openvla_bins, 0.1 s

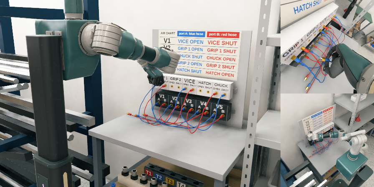R 90 -43 1530, 0 87 50, 86 25 -45, 1, tips 18 35 106, 20 56 108, 7 45 62, -10 43 56, -22 42 51. Base. Camera 562, 0 -97 -26

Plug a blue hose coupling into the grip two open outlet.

140 133 131 129 133 130 0 128 128 128 128 128 128 128 128 128 128 128 128 128 128 128 128 128 128
